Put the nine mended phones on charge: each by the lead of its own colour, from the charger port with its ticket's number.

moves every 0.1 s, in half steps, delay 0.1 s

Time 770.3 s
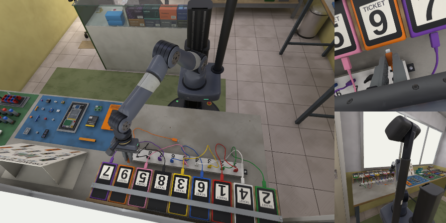C557 R438702318494594467401500516012e489625404

R501500502
hold
hold
R500500497
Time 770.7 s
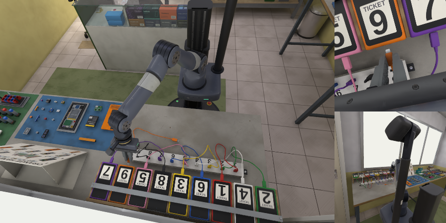C557 R439702318494594467401500516012e490624404

R499500493
R500502490
R499500493
R499500493
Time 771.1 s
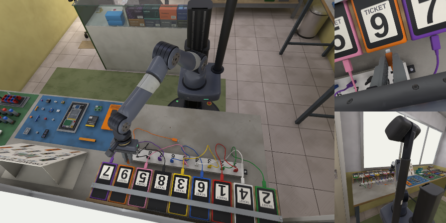C557 R438702316494594467401500516012e489626403

R498502491
R498502488
R497504484
R497504484
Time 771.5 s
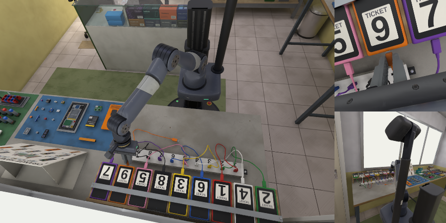C557 R438702315494594467401500516012e489627401

R499504486
hold
hold
R499504493
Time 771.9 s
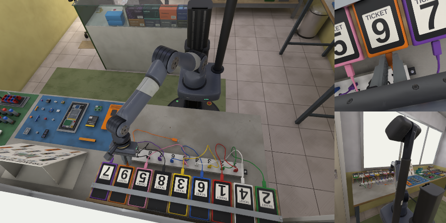C557 R438702314495595469401500517012e488629400

R500502497494500502516
R500502500
hold
hold
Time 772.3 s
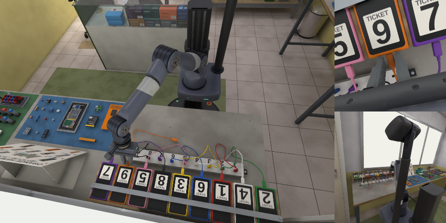C557 R438702313494594467401499517024e489628401

R501496504
R501488507
R503476513500502500500
R509462526501506494500
